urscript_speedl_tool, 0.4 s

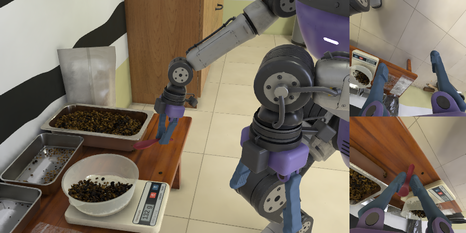R -39 554 823, -25 96 -11, 40 0 -92, 10. L 136 378 383, 0 100 0, 54 0 -84, 100. Camera 636, 0 51 86, 100 1 0

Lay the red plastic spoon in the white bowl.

speedl(in_tool([-0.058, 0.025, -0.063, 0.02, -0.01, -0.01]), a=5) # right
rq_move(238) # right
speedl(in_tool([0.000, 0.000, 0.000, 0.00, 0.00, 0.00]), a=5) # left
rq_move(0) # left
